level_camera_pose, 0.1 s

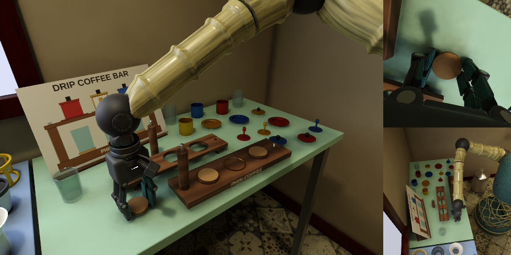R -147 409 416, 1 100 0, -77 1 -64, 54. Camera 433, -2 45 89, 100 3 0
R463602354501600500423501436054

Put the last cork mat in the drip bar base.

R464592354501600500429501430049
